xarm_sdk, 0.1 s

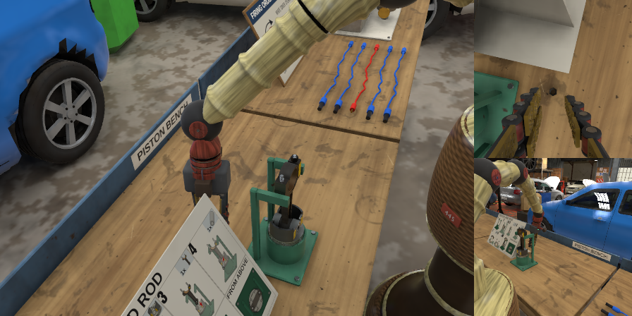R 755 -125 88, 6 16 -99, 90 -44 -2, 32. Base. Camera 845 473 814, -20 -73 -65, -95 30 -5
arm.set_servo_cartesian([754.7, -124.7, 88.1, -179.0, -9.9, 63.9])
arm.set_gripper_position(204)
base.move(0.0, 0.0, 0.0)

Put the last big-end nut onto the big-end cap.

arm.set_servo_cartesian([755.2, -124.4, 69.0, -180.2, -9.7, 65.5])
base.move(0.1, 0.0, 0.0)
